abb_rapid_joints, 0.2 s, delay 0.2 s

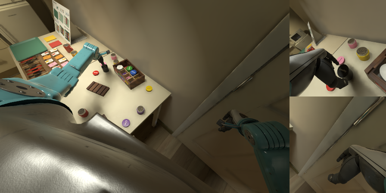R joints 23 33 -33 126 11 -93 48, 445 -200 143, 1 0 -100, 99 -10 1, 33, tips 16 14 124, 15 79 125, 6 44 74. L joints 33 47 -6 53 23 -55 49, 507 659 74, 11 -6 -99, -48 -88 0, 36, tips 15 -11 124, 16 -80 126, 6 -43 74. Torso joints 328. Base. Head 31 57. Camera 120 36 620, 46 28 -84, 52 -85 0
T_ROB_R: MoveAbsJ [22.9,32.7,-32.8,126.2,11.0,-92.5,47.9], vmax, fine, tool0;
T_ROB_R: g_MoveTo 32.7;
T_ROB_R: Set_thumb [15.7,14.0,124.2];
T_ROB_R: Set_index [14.7,79.4,125.0];
T_ROB_R: Set_middle [6.4,43.9,73.8];
T_ROB_L: MoveAbsJ [32.5,47.4,-6.0,53.3,22.9,-54.6,48.9], vmax, fine, tool0;
T_ROB_L: g_MoveTo 35.9;
T_ROB_L: Set_thumb [15.3,-10.7,124.3];
T_ROB_L: Set_index [15.6,-79.9,125.8];
T_ROB_L: Set_middle [6.4,-43.4,74.1];
Set_torso [327.9];
Set_base [0.0,0.0,0.0];
Set_head [31.5,57.3];

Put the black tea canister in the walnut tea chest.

T_ROB_R: MoveAbsJ [22.9,32.7,-32.8,126.1,11.0,-92.5,47.9], vmax, fine, tool0;
T_ROB_R: g_MoveTo 32.6;
T_ROB_R: Set_thumb [15.5,14.2,124.2];
T_ROB_R: Set_middle [6.4,43.9,74.0];
T_ROB_L: MoveAbsJ [29.4,47.4,-0.7,48.3,33.3,-43.7,43.0], vmax, fine, tool0;
T_ROB_L: g_MoveTo 36.9;
T_ROB_L: Set_thumb [15.5,-10.2,124.2];
T_ROB_L: Set_index [15.2,-82.1,125.7];
T_ROB_L: Set_middle [6.4,-43.4,73.3];
Set_base [0.0,0.1,0.0];
